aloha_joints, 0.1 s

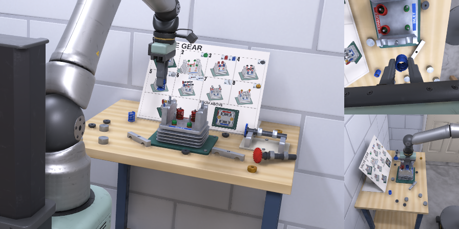R joints 0 34 -6 78 4 68 83, 632 -38 187, 1 0 -100, -100 -1 -1, 24. Torso joints 518. Camera -808 -461 545, 92 24 -29, 28 -96 8
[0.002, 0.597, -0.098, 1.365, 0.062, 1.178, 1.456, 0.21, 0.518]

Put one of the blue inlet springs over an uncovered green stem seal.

[0.062, 0.565, -0.110, 1.404, 0.065, 1.173, 1.384, 0.00, 0.518]
